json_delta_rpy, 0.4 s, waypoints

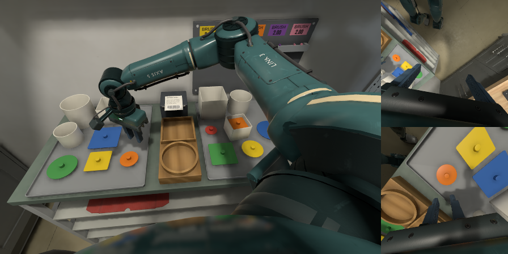R 503 -156 947, 3 -3 -100, 91 42 1, 27. L 331 278 1273, 0 0 -100, 0 100 0, 110. Base. Head -40 45. Camera 91 -53 1376, 54 -46 -71, -65 -76 0

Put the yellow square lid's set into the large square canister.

{"right": {"position": {"x": 55.9, "y": 120.1, "z": -11.8}, "rotation": {"roll": 1.4, "pitch": 1.8, "yaw": 11.0}}, "left": {"position": {"x": 0.0, "y": 0.1, "z": -0.1}, "rotation": {"roll": -0.1, "pitch": 0.0, "yaw": 0.0}}, "base": {"forward": -0.1, "left": 0.0, "turn_left": 0.0}}
